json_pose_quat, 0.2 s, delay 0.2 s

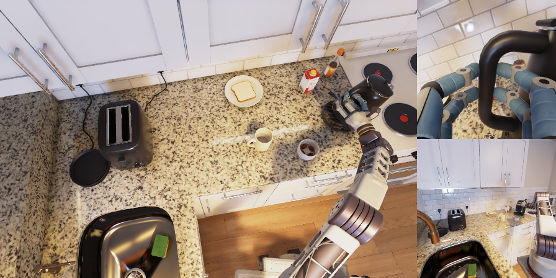R -31 -810 203, 28 -96 -5, -92 -25 -31, 17, tips 19 -13 146, 18 19 146, -18 16 145, -18 -17 146. Base. Camera 456 -147 1131, 7 -43 -90, -100 -8 -4
{"arm": {"position": [-0.031, -0.810, 0.203], "rotation": [0.323, 0.506, -0.519, 0.609], "gripper": 0.017, "thumb": [0.019, -0.013, 0.146], "index": [0.018, 0.019, 0.146], "middle": [-0.018, 0.016, 0.145], "ring": [-0.018, -0.017, 0.146]}, "base": [0.000, 0.000, 0.000]}

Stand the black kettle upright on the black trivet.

{"arm": {"position": [0.003, -0.797, 0.165], "rotation": [0.391, 0.551, -0.464, 0.573], "gripper": 0.002, "thumb": [0.018, 0.008, 0.135], "index": [0.017, -0.019, 0.124], "middle": [-0.018, -0.021, 0.123], "ring": [-0.018, 0.020, 0.126]}}
